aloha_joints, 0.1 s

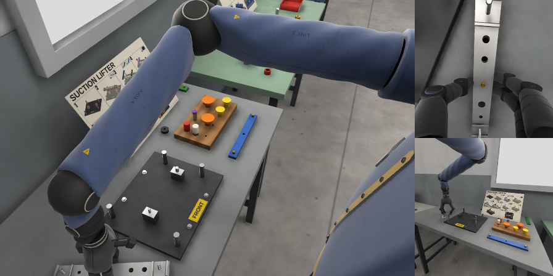R joints 94 -15 -111 86 -68 6 61, 586 348 21, -1 0 -100, -65 76 1, 34, tips 0 -30 176, 15 26 178, -15 26 178. Torso joints 753. Base. Camera 180 466 856, 43 -56 -71, -79 -61 0
[1.648, -0.268, -1.941, 1.501, -1.182, 0.104, 1.069, 0.22, 0.000, -0.030, 0.176, 0.015, 0.026, 0.178, -0.015, 0.026, 0.178, 0.753, 0.000, 0.000, 0.000]

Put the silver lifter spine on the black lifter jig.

[1.655, -0.264, -1.930, 1.508, -1.188, 0.109, 1.072, 0.13, 0.000, -0.006, 0.167, 0.015, 0.008, 0.172, -0.015, 0.009, 0.172, 0.753, 0.000, 0.000, 0.000]
